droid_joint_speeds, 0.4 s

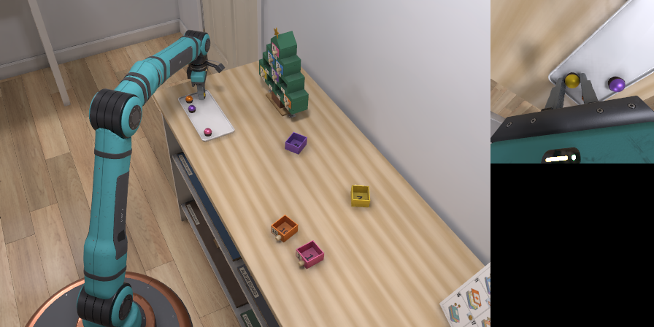R joints -29 24 83 0 73 -105, 781 399 25, 0 0 -100, -72 -70 0, 29. Base. Camera -168 -968 1322, 45 54 -71, 75 -67 -3

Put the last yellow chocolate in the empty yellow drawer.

[0.07, -0.07, 0.00, 0.00, 0.07, -0.07, 0.76, 0.000, 0.000, 0.000]
